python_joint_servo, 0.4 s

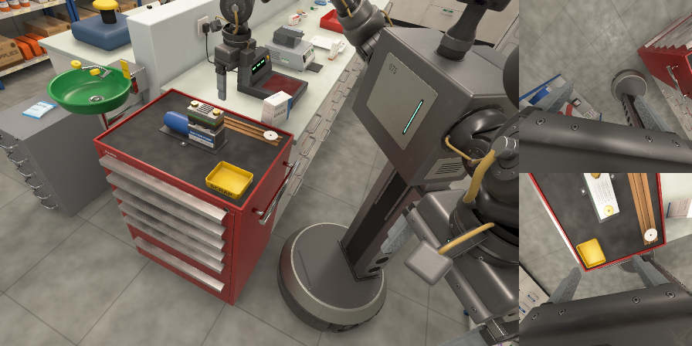R joints 132 12 -120 90 -70 41 31, 542 -134 1170, 0 0 -100, -73 -68 0, 93. L joints -13 141 19 99 -78 48 119, 420 478 1256, 0 0 -100, 0 -100 0, 110. Torso joints 753. Camera 664 564 1576, -22 -66 -72, -97 21 10
right.servo_j([2.295, 0.205, -2.094, 1.562, -1.228, 0.710, 0.539])
right.gripper.move(0.093)
left.servo_j([-0.228, 2.460, 0.331, 1.730, -1.368, 0.841, 2.084])
left.gripper.move(0.110)
torso.move(0.753)

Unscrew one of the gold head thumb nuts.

right.servo_j([2.267, 0.277, -2.137, 1.527, -1.256, 0.679, 1.240])
left.servo_j([-0.228, 2.459, 0.332, 1.732, -1.367, 0.839, 2.085])
